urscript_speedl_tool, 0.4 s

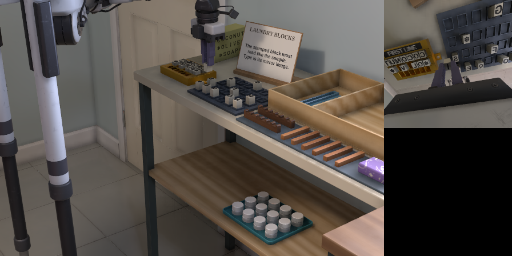R 38 606 1830, 1 100 -1, 57 -1 -82, 15. Base. Camera 690, -1 41 91, 100 2 0

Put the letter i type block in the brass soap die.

speedl(in_tool([0.005, -0.234, 0.012, 0.00, 0.00, 0.00]), a=5)
rq_move(255)
set_base([0.000, 0.000, 0.000])
